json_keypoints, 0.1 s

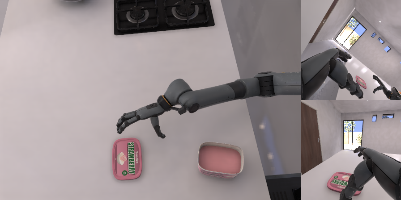R 751 -191 125, 33 62 -71, 93 -9 36, 96, tips 17 -36 107, 32 130 106, 6 131 108, -21 131 104. L 452 223 274, 47 -86 -19, -88 -47 -3, 96, tips 17 13 122, 29 -106 124, 6 -107 125, -18 -107 121. Camera 671 247 1166, 3 -49 -87, -100 6 -7
{"right": {"points": [711.6, -265.5, 210.5, 697.3, -185.8, 104.7, 805.2, -195.7, 146.2], "thumb": [16.7, -36.5, 106.8], "index": [31.8, 129.7, 106.3], "middle": [5.6, 130.8, 107.6], "ring": [-20.5, 130.9, 103.7]}, "left": {"points": [395.2, 326.3, 296.1, 400.5, 195.4, 271.5, 502.7, 250.1, 275.6], "thumb": [16.8, 12.6, 122.0], "index": [29.1, -105.9, 123.5], "middle": [5.6, -106.9, 124.6], "ring": [-18.0, -107.0, 121.0]}}

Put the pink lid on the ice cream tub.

{"right": {"points": [719.7, -249.5, 203.7, 691.8, -155.2, 113.8, 803.9, -167.5, 140.9], "thumb": [16.7, -36.7, 106.8], "index": [31.7, 129.7, 106.3], "middle": [5.6, 130.1, 108.0], "ring": [-20.3, 131.0, 103.7]}, "left": {"points": [395.0, 326.1, 296.3, 400.2, 195.2, 271.8, 502.4, 249.9, 275.8]}}
